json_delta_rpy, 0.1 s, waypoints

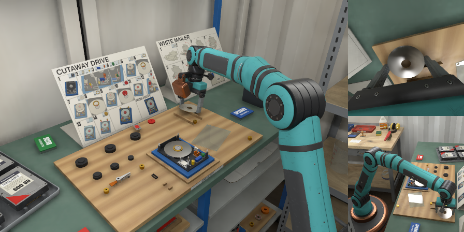R 764 -414 33, 3 17 -98, -98 18 0, 93. Base. Camera 170 556 647, 50 -71 -51, -81 -58 1

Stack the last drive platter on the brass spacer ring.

{"arm": {"position": {"x": -0.2, "y": -0.2, "z": 14.9}, "rotation": {"roll": -0.2, "pitch": -0.2, "yaw": 0.0}, "grip": 0.80}, "base": {"forward": 0.2, "left": -0.4, "turn_left": 0.0}}
